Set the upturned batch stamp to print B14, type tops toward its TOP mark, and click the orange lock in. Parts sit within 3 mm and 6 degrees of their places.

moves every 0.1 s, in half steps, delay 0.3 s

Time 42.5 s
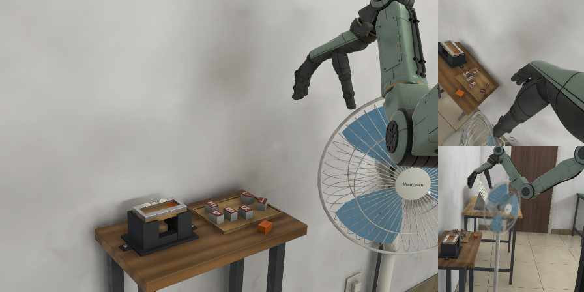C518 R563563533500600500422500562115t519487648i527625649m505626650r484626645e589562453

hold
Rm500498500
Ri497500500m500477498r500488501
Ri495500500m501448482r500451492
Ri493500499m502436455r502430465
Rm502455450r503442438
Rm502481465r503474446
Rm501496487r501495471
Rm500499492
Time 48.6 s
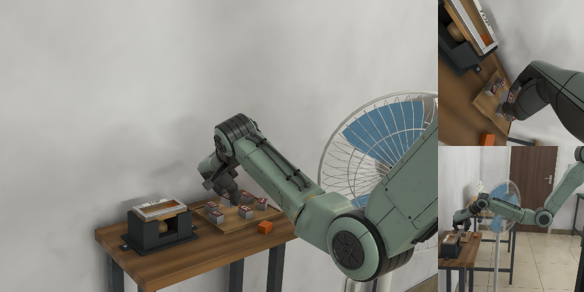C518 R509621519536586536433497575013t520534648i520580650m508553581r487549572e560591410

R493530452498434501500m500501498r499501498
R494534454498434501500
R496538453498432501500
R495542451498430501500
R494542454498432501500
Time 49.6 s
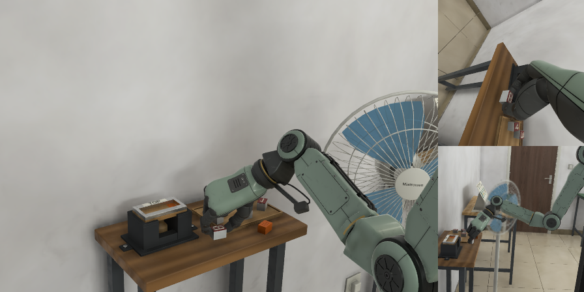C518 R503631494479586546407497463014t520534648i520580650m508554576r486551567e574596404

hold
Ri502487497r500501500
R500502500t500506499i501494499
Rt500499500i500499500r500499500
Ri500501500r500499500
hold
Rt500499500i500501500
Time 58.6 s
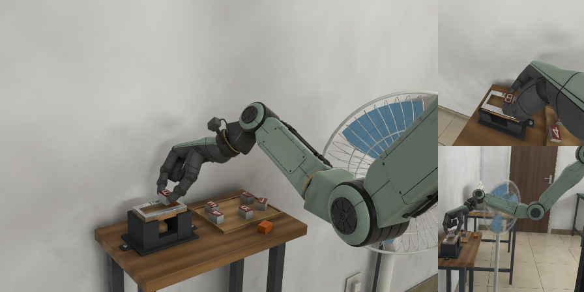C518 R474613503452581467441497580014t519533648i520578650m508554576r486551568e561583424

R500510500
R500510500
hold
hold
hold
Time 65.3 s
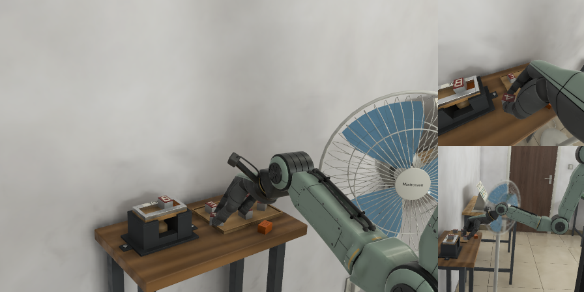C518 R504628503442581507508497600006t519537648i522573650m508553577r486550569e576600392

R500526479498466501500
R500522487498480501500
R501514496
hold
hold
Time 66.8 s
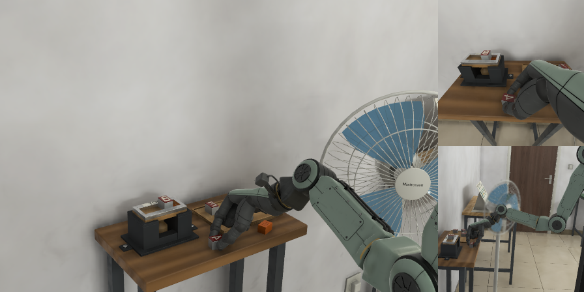C518 R504636493445581481464497593010t519535648i521575651m508554576r486552567e578599396

R501474497500512500500t500496500m500500507r500499507
R502472493500522500500m500500507r500499506
R503480489500534500500m500500503r500498505
R502492485500544500500m500500503
R502498485500548500500m500500503
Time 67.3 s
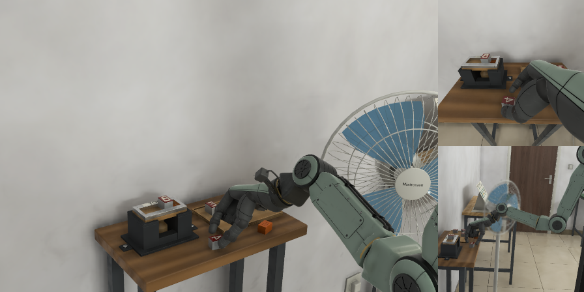C518 R504632493444581483467497594025t519526648i520586650m508553583r486550574e578599395

R502498487500546500500r500500501
R502498487500544500500m500500502
R500498487502544499500m500500502
R500498487502546499500
R498496488500546500500
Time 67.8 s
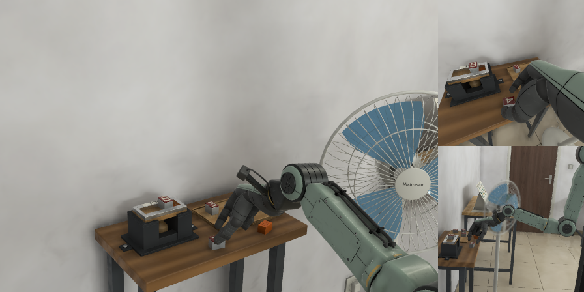C518 R505629490442581505506498600025t519526648i520587650m508553588r486548579e581602383

R498498486500548500500
R498498486500552500500
R498498488500556500500
R498498486497558499500
R498498486497560499500
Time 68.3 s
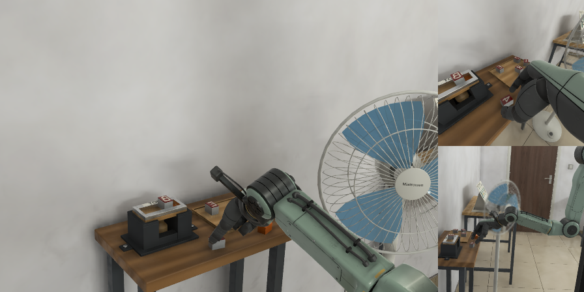C518 R505629488450581530548497588025t519526648i520587650m508553589r486549580e579602379

R498498486499558498500
R496498489499546498500
R498500492497530499500
R499500498497516499500
R500500500
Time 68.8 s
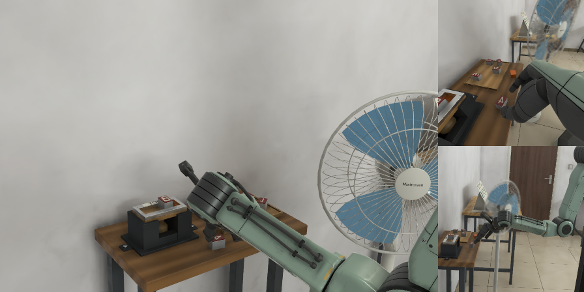C518 R506628485472580553586497550025t519526648i520587650m508553589r486549580e566599386

R500502500498500501500
hold
hold
R499504509500498500500
R494510521498496501500
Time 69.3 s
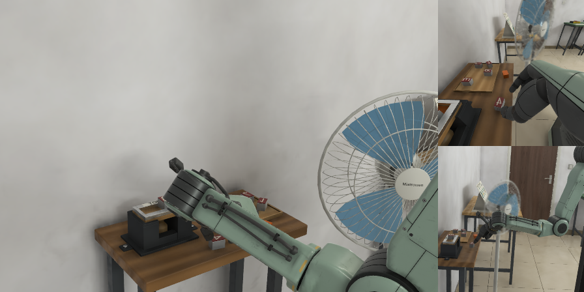C518 R506627484480581556593497537025t519526648i520587650m508553589r486549580e560597389

R490522528498494501500
R489530533500494500500
R493528523
R497520509
hold
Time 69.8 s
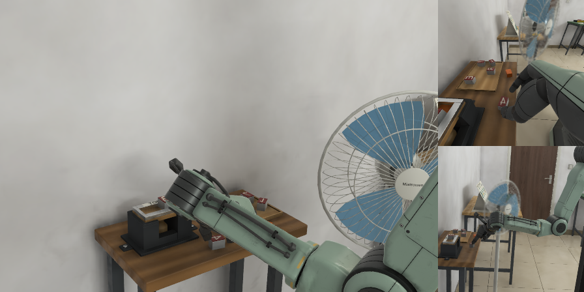C518 R505630488479581554592497540025t519526648i520587650m508553589r486549580e559596391

R500502500
R500500500
hold
Rt500501500i500498500
Rt500504500i500494500
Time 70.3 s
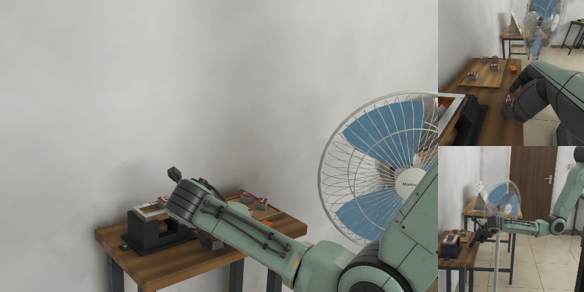C518 R503635491478581554591497541025t519526648i520587650m508553589r486549580e558596393

R500502500
Rt500504500i500494500
Rt500503500i501494500
Rt500503500i501494500
Rt500499500i500498499
Rt501505499i501494498m500499499r500500499
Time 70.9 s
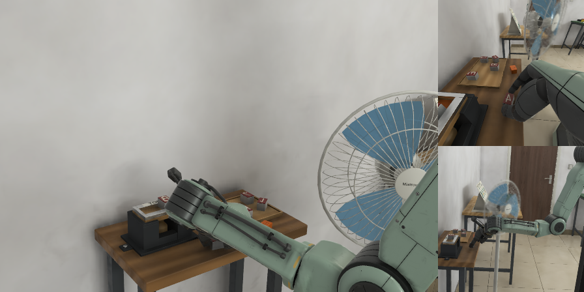C518 R503635491478581554591497541018t519529648i520581650m508553589r486549580e558596393

Rt501511498i501489497m500499496r500500496
R499492498500498500500t502516496i502486496
R497480499500494500500m500500496r500500496
R487456504498480501500t501516496i502486496m500500496r500500497
R475434508498462501500m500500496r500500497
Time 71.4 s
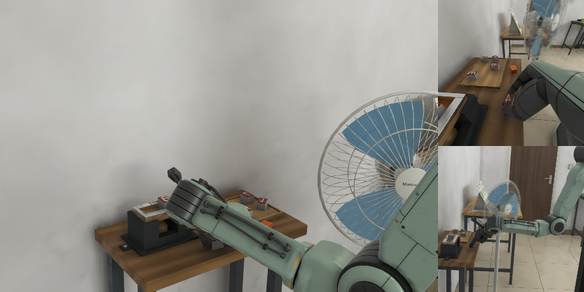C518 R503635491478581554591497541015t519530648i521577650m508552588r486549578e558596393

R467422508500448500500t501515497m500500496r500501497
R463418509502440499500
R458416513503436501500m500500496r500501497
R456418514501434502500
R454430514500432500500t502515496m500501497r500501497
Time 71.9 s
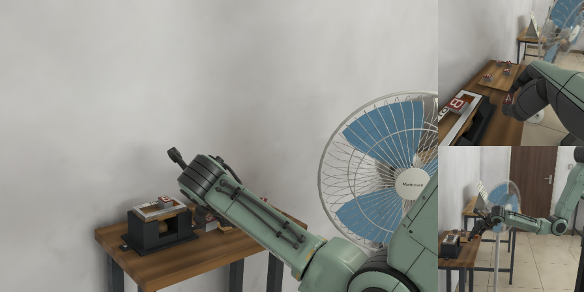C518 R498622492465582546577498564014t519531648i521577650m508552582r486549573e562597391

R454448514500432500500
R455476516501434502500
R454506514501434502500m500501499r500501499
R452526515499434503500
R452532515499436503500
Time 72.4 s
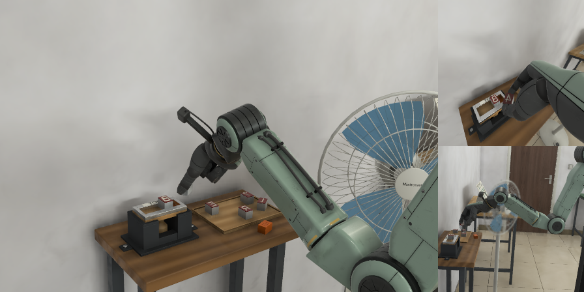C518 R485602494445582516525497597014t519531648i521577650m509553577r486551569e564596397

R453532517499438503500
R456532514499442503500
R462532512499450503500
R475530506500468500500
R488522502500486500500
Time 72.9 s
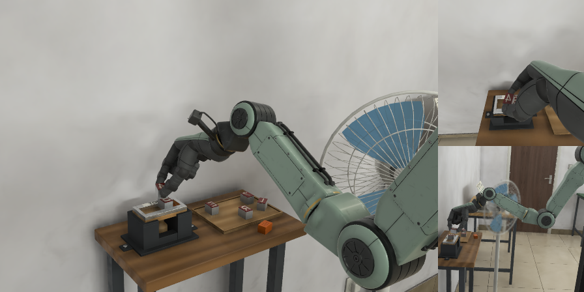C518 R471607496445582481465497593015t519531648i521577650m509554576r486552568e561591411

R497512499
hold
hold
R500502500
hold
